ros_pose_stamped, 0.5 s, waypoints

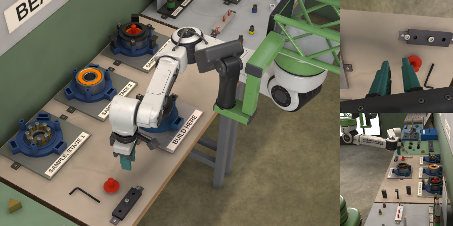R 696 280 87, 0 -1 -100, -26 97 -1, 24. Base. Camera 91 1066 1364, 35 -59 -73, -86 -51 0
pose: {position: {x: 0.6965, y: 0.2800, z: 0.0869}, orientation: {x: -0.131, y: 0.991, z: -0.003, w: 0.002}}
gripper: {position: 0.0242}
base: {forward: 0.0000, left: 0.0000, turn_left: 0.000}

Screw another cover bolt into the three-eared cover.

pose: {position: {x: 0.6579, y: 0.3565, z: 0.0509}, orientation: {x: -0.460, y: 0.888, z: 0.000, w: 0.004}}
base: {forward: 0.0000, left: 0.0001, turn_left: 0.000}
